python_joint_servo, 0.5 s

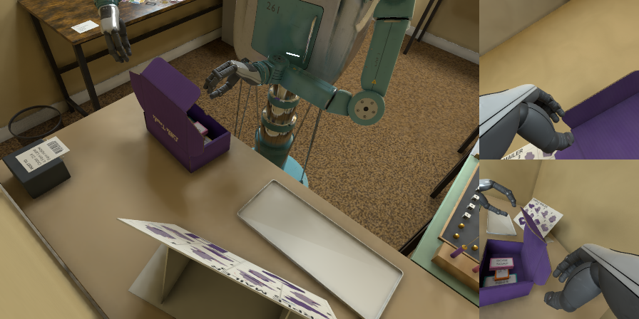R joints -13 73 10 104 111 -51 -30, 403 -370 220, -2 36 -93, 85 50 18, 30, tips 15 24 124, 21 69 126, 4 69 125. L joints 31 18 -86 114 -69 -73 96, 407 -51 244, 83 -34 -45, -48 -2 -88, 31, tips 15 -24 124, 21 -71 125, 4 -70 125. Torso joints 390. Base. Camera 976 357 790, -58 -30 -76, -54 84 8
right.servo_j([-0.224, 1.275, 0.174, 1.824, 1.937, -0.887, -0.524])
right.gripper.move(0.030)
right.move_thumb(0.015, 0.024, 0.124)
right.move_index(0.021, 0.069, 0.126)
right.move_middle(0.004, 0.069, 0.125)
left.servo_j([0.548, 0.318, -1.498, 1.990, -1.208, -1.272, 1.679])
left.gripper.move(0.031)
left.move_thumb(0.015, -0.024, 0.124)
left.move_index(0.021, -0.071, 0.125)
left.move_middle(0.004, -0.070, 0.125)
torso.move(0.390)
base.move(0.000, 0.000, 0.000)

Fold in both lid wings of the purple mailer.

right.servo_j([-0.433, 1.236, 0.328, 1.922, 1.819, -0.688, -0.140])
right.move_thumb(0.015, 0.025, 0.124)
right.move_index(0.021, 0.068, 0.126)
right.move_middle(0.004, 0.070, 0.125)
left.servo_j([0.651, 0.580, -1.333, 2.238, -0.634, -1.142, 1.712])
left.gripper.move(0.030)
left.move_index(0.021, -0.070, 0.125)
